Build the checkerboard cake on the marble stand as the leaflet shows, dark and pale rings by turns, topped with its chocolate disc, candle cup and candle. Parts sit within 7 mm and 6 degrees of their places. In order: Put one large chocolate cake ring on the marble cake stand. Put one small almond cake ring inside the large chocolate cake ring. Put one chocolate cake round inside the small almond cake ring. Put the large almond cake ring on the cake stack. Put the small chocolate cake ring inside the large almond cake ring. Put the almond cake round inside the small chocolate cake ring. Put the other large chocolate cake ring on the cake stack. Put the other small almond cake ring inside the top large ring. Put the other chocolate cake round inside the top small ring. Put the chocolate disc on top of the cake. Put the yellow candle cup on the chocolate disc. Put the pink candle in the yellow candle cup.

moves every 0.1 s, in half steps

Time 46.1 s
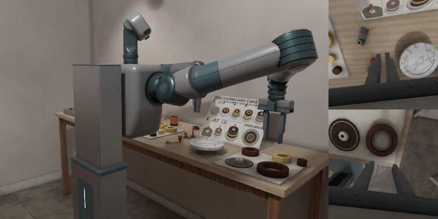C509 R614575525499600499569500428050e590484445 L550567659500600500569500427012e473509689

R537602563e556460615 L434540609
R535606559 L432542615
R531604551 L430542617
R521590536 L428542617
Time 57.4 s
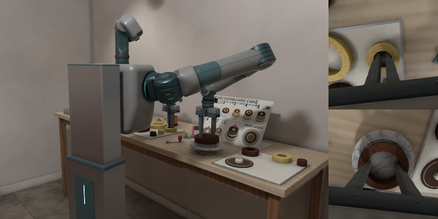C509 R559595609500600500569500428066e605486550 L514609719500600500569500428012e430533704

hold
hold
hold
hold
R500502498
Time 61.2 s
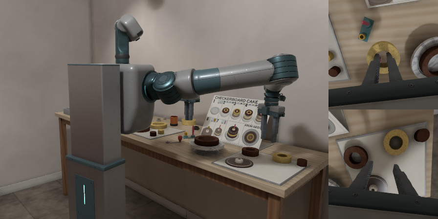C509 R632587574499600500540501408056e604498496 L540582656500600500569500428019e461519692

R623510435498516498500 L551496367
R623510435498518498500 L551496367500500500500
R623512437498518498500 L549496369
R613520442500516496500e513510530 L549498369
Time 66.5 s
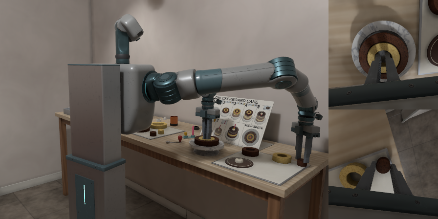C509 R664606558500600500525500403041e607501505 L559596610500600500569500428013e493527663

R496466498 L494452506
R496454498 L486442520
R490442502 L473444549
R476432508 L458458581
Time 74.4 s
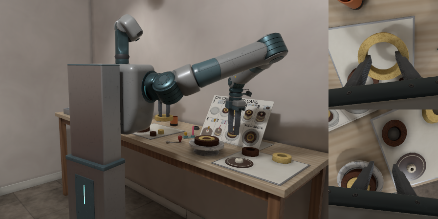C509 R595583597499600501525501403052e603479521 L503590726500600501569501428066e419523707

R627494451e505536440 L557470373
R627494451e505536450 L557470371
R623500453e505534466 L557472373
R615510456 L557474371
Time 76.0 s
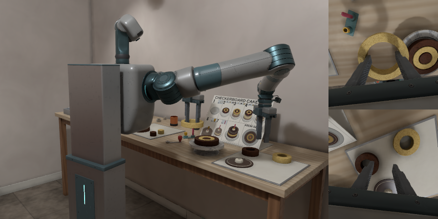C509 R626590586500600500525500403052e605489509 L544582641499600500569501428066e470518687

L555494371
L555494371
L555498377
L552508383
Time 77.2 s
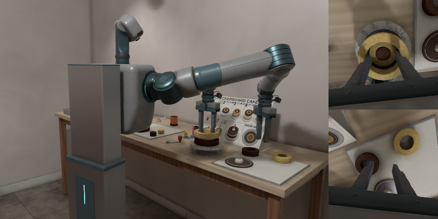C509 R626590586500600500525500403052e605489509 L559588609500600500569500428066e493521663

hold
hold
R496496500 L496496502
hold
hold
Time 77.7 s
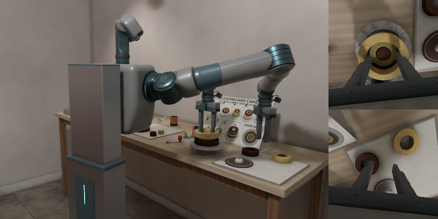C509 R626590586500600500525500403052e605489509 L559588609500600500569500428066e493521663

hold
L496502498
L498506498
L498510498
L498510498
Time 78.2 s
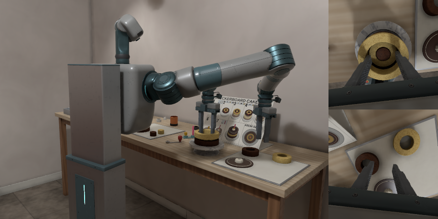C509 R626590586500600500525500403052e605489509 L559589609500600500569500428066e493522663

L498510500
L498510500
hold
hold
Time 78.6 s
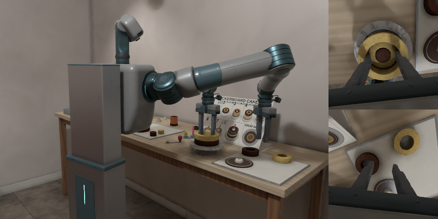C509 R626590586500600500525500403052e605489509 L559591609500600500569500428066e493523663

hold
R496498500500500500461 L496498500500500500490
hold
hold
hold
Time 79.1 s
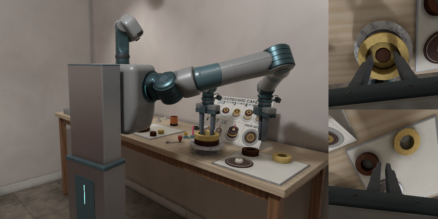C509 R626590586500600500525500403013e605489510 L559591609500600500569500428056e493523663

L498496500
L498484498
L496468500
L488450510
R494498500 L478440524
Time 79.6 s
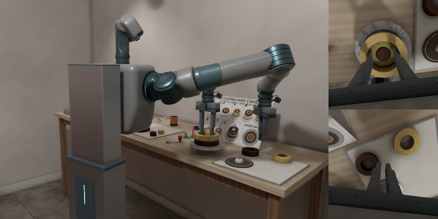C509 R626590586500600500525500403013e605489510 L559587610500600500569500428056e493521664

R482506514 L461450555
R469516531 L444468581
R453530551 L430486601
R445540561 L424496610
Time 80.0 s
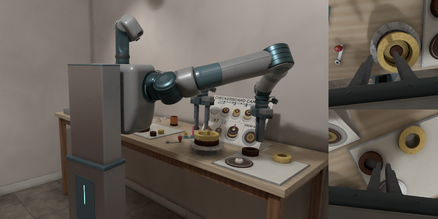C509 R622592590500600500525500403013e606488515 L551581621500600500569500428056e484517674

R451546553 L422500612
R465544537500500500500 L422504610
R480530516 L422504608
R490516506 L422506608
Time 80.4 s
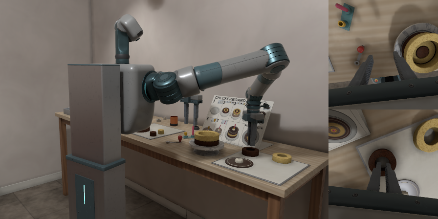C509 R616600597500600499525499403013e607488525 L539581640500600500569499428056e468518688

L422506610
L422506612
L422506612
L424506612502500500500
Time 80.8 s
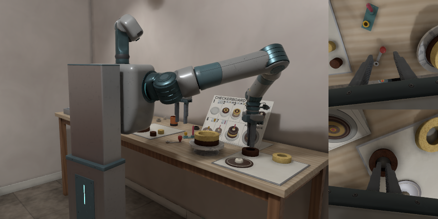C509 R616601597500600500525500403013e607489525 L526583658500600500569500428056e450519698

R498496498 L424506610
Re502508502 L424506610
L422508610
L422512612
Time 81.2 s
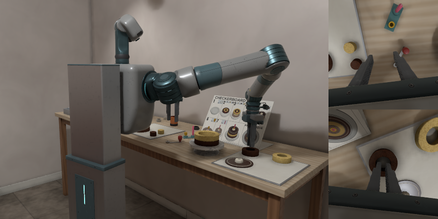C509 R616601597500600500525500403013e607489525 L514584677500600500569500428056e433520704

L424518610
L426526608
L432536595
L442546581
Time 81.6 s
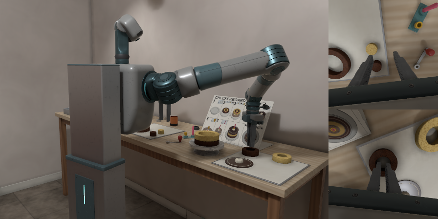C509 R616601597500600500525500403013e607489525 L501588695500600500569500428056e417523707

L459552555
L477552530
L490536512
hold
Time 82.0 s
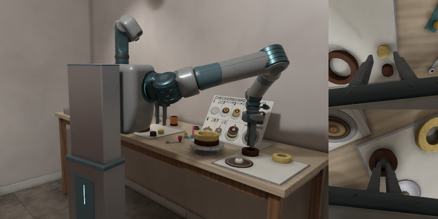C509 R616601597500600500525500403013e607489524 L496597702500600500569500428056e411527707

hold
L498500498
hold
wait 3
L500498498
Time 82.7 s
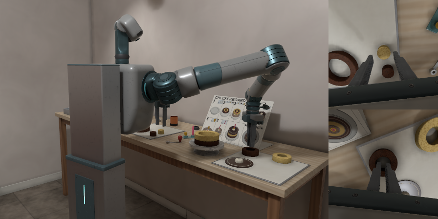C509 R616601597500600500525500403013e607489525 L496598702500600500569500428056e411527707

hold
hold
hold
R498516500e500498522
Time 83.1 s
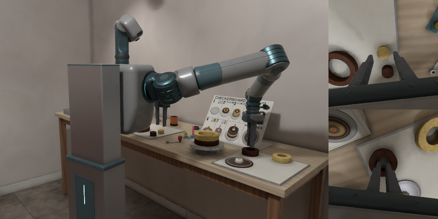C509 R616601597500600500525500403013e607489525 L497598702500600500569500428056e411528707

R498536500e501496534
R500546500e503502538
R500542500
R498526498502500498500
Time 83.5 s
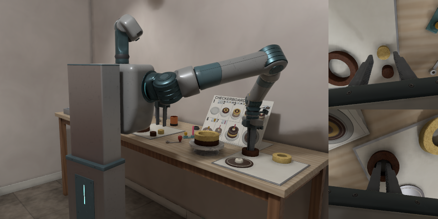C509 R616608598500600499525499403013e608489529 L497598702500600500569500428056e411527707

R496512498
hold
R498498498500500500500
R498498500
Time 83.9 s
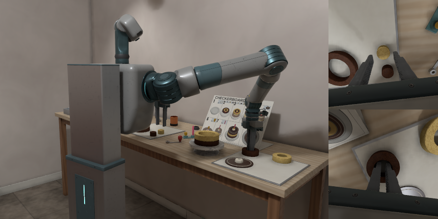C509 R616609597500600500525500403013e608490529 L497598702500600501569500428056e411527707

hold
hold
R498498498500500500509
hold
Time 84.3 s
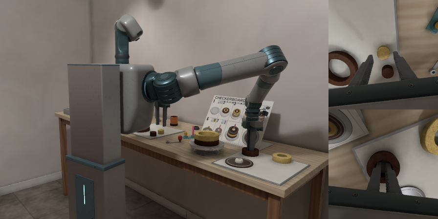C509 R616609597500600500525500403020e608490530 L497598702500600500569500428056e411527707

hold
hold
R498490500 L498510500
R498480500 L498528498
R498466500 L498542498
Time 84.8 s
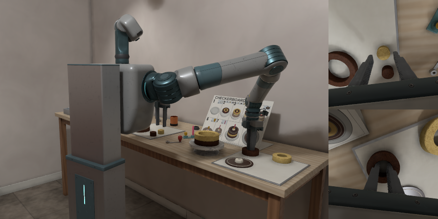C509 R616608597500600500525500403020e608490529 L497599702500600500569500428056e412528707

R496454498 L496546498
R490442500 L496538500
R480428502
R458418509
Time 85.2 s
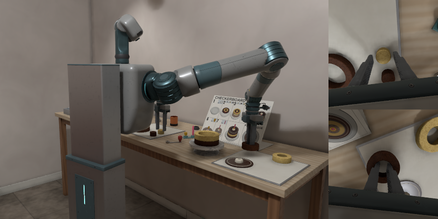C509 R615600598500600500525500403019e606486526 L497606702500600500569500428056e412532706

R426414516
R400418522
R384422524
R375432527 L498498500498500500500
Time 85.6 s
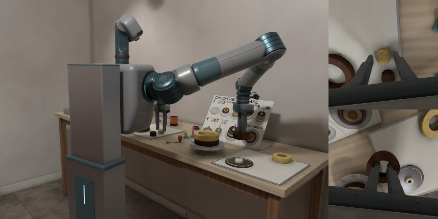C509 R601586601501600500525500403019e603476526 L497606702500600500569500428056e412532706

R371440527
R365454527e475450555
R363464527
R363478527e480472574
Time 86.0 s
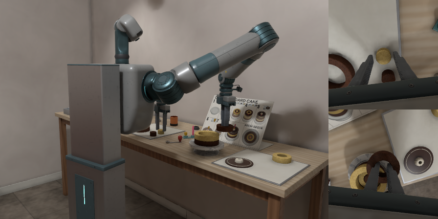C509 R579578605501600500525500403019e598466535 L497606702500600500569500428056e412532706

R369490527e486488580 L498498498
R392510522e494504576
R428530515
R462536507
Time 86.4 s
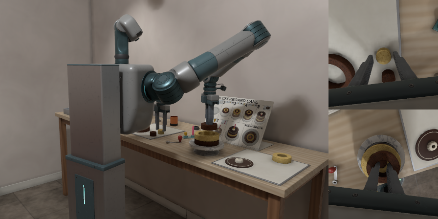C509 R561578609501600500525499403019e595464547 L496606702500600500569500428056e412532706

hold
R494510498
hold
hold
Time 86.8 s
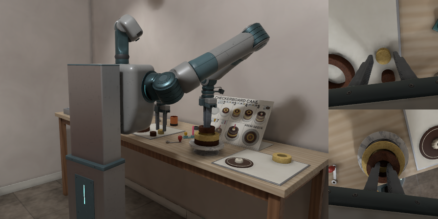C509 R559582609500600500525500403019e596466550 L497606702500600500569500428056e412532706

hold
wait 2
R500500498
R502500498
hold
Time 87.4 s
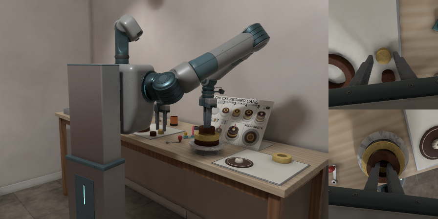C509 R559582609500600500525500403019e596466550 L497606702500600500569500428056e412532706

hold
hold
L498498498500500498487
hold
hold
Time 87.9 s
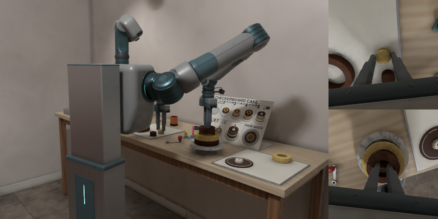C509 R560582609500600500525500403019e596466550 L497606702501600499569499428043e411532706

hold
hold
R498502498
R498506498
R496512498
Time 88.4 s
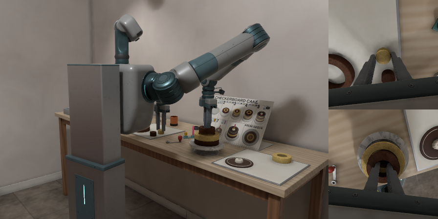C509 R559583609500600500525500403019e596466550 L497606702501600499569499428043e411532706

R498518498
R498522498
R498524498
R498524498
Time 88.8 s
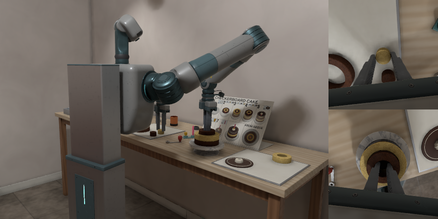C509 R559587609500600500525500403019e597468552 L497606702501600499569499428043e411532706

R498524498
R498522498
R500518498
R498512498
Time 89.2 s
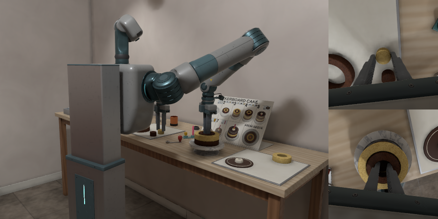C509 R559591609500600500525500403019e597470554 L497606702501600499569499428043e411532706

hold
hold
hold
hold
R498498498500500500490 L500498500500500500497
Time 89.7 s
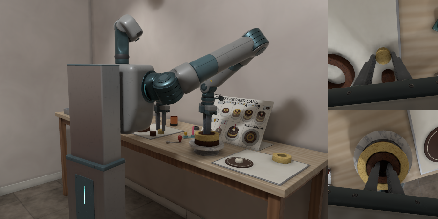C509 R559591609500600500525500403018e597471555 L497606702501600499569499428043e411532706

R498498498500500500490
R498498500500500500504
L498498498
hold
R500490498
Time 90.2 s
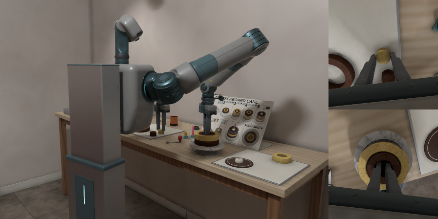C509 R559591609500600500525500403012e597471555 L497606702501600499569499428041e411532706

R500480498
R500468498 L498488498
R500460496 L498476498
R512448492 L500460498
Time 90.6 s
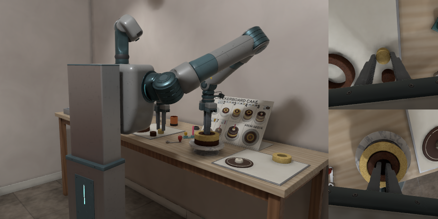C509 R559587609500600500525500403012e597468552 L496605702501600499569499428041e411532706

R530444485 L500448498e510470502
R563460471e516506418 L504434492e512460504
R595484456 L510422482
R617506448 L525418455
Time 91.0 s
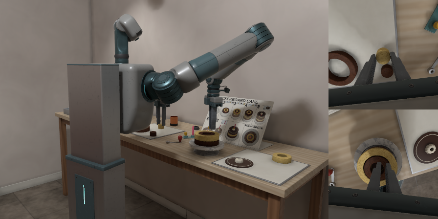C509 R568580606500600500525500403012e599468540 L497595701501600499569499428041e412526707

R627514445 L543414433
R627520443 L556424413
R627522443 L564438401500500502500
R627522443 L568454393
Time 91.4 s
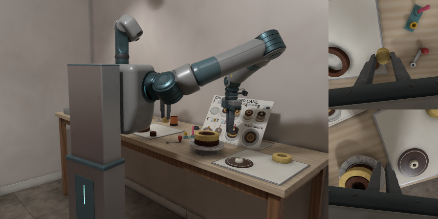C509 R589583597499600500525500403012e603477522 L506582689501600500569499428041e422519706

R627522443 L572468389
R627522445e509550440 L572478387
R627522443e507548448 L572484387
R627520445e507546460 L572486385
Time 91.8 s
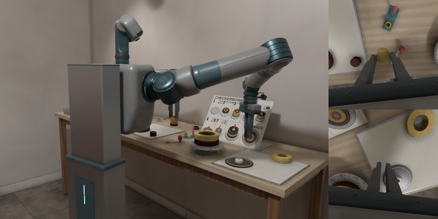C509 R611587588499600500525501403012e604485510 L518578670500600500569500428041e440517702

R625520445 L572486385
R625520445 L572488385
R625522445 L572488387
R617528450500500498500 L572488387
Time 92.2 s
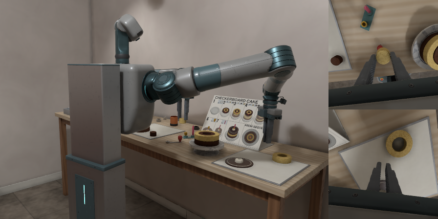C509 R633591579499600500525500403012e605492505 L531576651499600500569500428041e458515694

R601538456 L572488387
R569546471 L572488385
R538548483 L572488385
R514534494 L572488385
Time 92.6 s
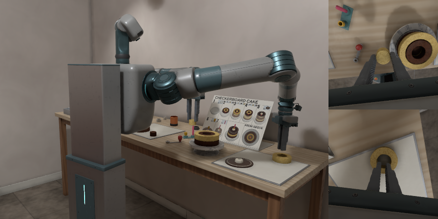C509 R647599573499600500525501403012e606496507 L544575632499600500569500428041e476513682

L572490387
L566496393502502500500
L558508405
L541524433
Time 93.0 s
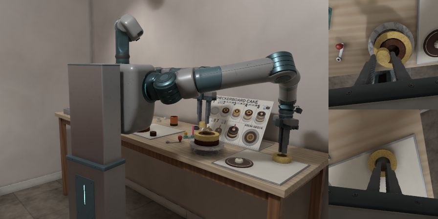C509 R647601573499600500525500403012e607496507 L556574614498600501569501427041e490512667

R496498500 L523536462500500498500
L508532484
hold
hold
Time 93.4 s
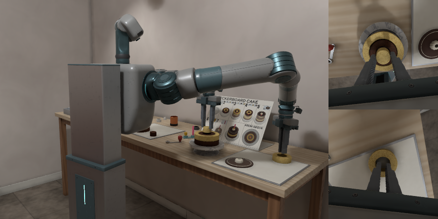C509 R647601573500600500525500403012e607496508 L559579609499600501569501427041e494515662

hold
hold
hold
hold
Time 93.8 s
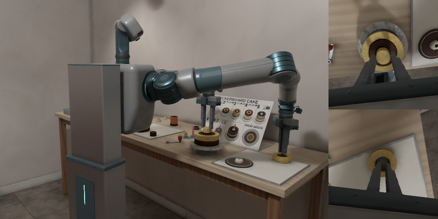C509 R647601573500600500525500403012e607496507 L559580609499600501569501427041e494515662

hold
R496496500 L496496502
hold
R496496500
L496498500
R496496500
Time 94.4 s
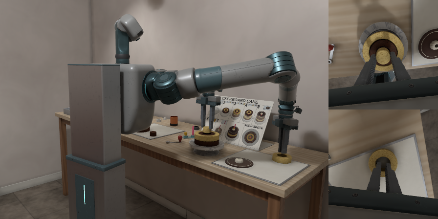C509 R647601573500600500525500403012e607496507 L559579609499600501569501427041e494515663

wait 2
L498502500500500498500
L498504498498498498500
L496512498
L496516498
